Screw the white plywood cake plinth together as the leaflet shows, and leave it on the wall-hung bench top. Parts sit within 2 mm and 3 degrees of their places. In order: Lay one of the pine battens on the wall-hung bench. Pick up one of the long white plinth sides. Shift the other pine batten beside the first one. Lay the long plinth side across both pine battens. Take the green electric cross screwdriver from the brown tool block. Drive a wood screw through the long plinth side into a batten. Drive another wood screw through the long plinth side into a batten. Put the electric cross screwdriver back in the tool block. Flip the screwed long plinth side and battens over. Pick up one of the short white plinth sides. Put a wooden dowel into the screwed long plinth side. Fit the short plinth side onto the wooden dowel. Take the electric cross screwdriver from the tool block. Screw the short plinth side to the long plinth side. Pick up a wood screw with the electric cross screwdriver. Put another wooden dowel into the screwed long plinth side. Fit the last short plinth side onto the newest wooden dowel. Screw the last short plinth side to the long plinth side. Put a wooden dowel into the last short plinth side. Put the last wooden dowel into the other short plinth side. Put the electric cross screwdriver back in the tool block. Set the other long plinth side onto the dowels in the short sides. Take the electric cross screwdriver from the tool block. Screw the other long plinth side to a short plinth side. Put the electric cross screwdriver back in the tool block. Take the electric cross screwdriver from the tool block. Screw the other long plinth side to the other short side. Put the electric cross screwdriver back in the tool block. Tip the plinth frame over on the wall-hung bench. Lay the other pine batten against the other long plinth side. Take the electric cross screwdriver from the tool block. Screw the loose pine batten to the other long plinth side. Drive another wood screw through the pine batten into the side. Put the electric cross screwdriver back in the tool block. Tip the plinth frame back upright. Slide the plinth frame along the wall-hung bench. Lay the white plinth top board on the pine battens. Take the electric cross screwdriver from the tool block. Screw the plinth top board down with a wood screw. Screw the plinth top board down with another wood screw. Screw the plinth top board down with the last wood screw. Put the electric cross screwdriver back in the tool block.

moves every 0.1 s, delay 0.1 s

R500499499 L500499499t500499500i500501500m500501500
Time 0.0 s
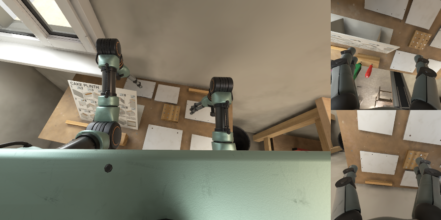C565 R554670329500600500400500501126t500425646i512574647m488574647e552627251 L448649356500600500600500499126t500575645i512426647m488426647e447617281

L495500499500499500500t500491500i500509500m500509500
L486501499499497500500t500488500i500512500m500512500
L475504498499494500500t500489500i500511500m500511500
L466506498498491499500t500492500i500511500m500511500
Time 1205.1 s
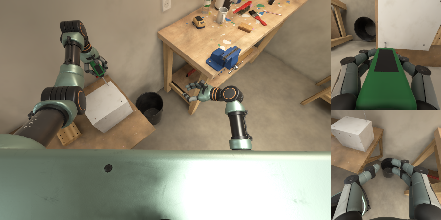C565 R528655351430556545550492586026t500478646i512521647m488522647e569627245 L408649381499600499426499433035t500526645i512474646m488474646e421595303

hold
hold
hold
L501509499
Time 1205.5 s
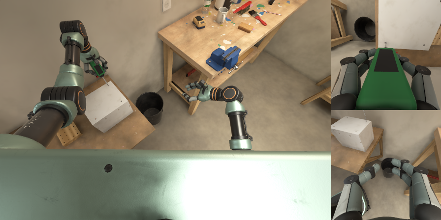C565 R528655351430556545550492586026t500478646i512521647m488522647e569627245 L408649381499600499426499433035t500526645i512474646m488474646e421595303

L501512499
L501514499
L500517499
L500519499
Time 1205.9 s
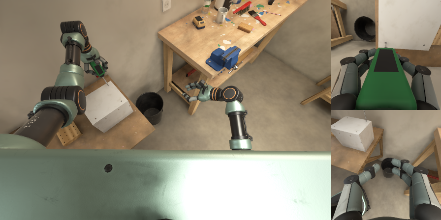C565 R528655352430555546550492586026t500478646i512521647m488522647e569627246 L408649381498600500426499433035t500526645i512474646m488474646e421595304

L500520499
L500521499
L500522499
L500523499
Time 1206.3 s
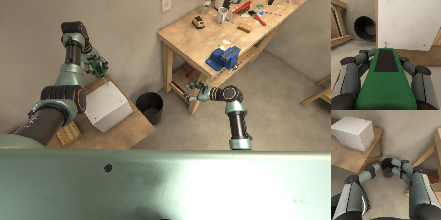C565 R528655352430555546550492586026t500478646i512521647m488522647e568627247 L407650382498600500426499433035t500526645i512474646m488474646e421595305

hold
hold
L499523499
L499523499
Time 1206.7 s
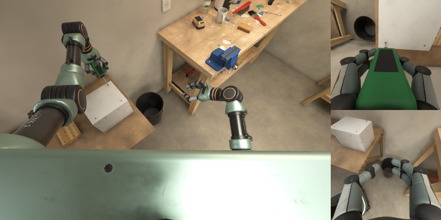C565 R528655352430555546550492586026t500478646i512521647m488522647e568627247 L407650382498600500426498433035t500526645i512474646m488475646e421595305

L499523499
L499523499
L499523499
L499523499
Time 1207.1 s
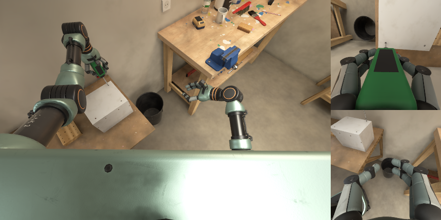C565 R528655352430555546550492586026t500478646i512521647m488522647e568627247 L407650382498600500426498433035t500526645i512474646m488475646e421595305

L499523499
L499524499
hold
hold
